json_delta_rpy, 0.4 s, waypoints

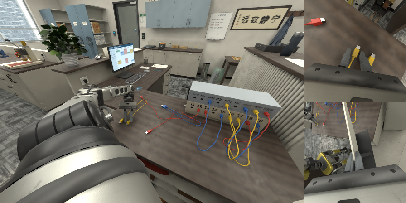R 452 -323 328, 4 58 -82, 77 -54 -35, 4. L 235 550 19, -36 -53 -76, -83 56 0, 28. Base. Head 55 35. Camera 91 72 502, 47 67 -57, 82 -57 0

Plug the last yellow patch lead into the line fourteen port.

{"right": {"position": {"x": -0.6, "y": 0.0, "z": 1.7}, "rotation": {"roll": 0.3, "pitch": 0.3, "yaw": 0.0}, "grip": 0.00}, "left": {"position": {"x": 0.0, "y": -0.1, "z": -4.4}, "rotation": {"roll": 0.1, "pitch": -0.1, "yaw": 0.0}, "grip": 0.00}}
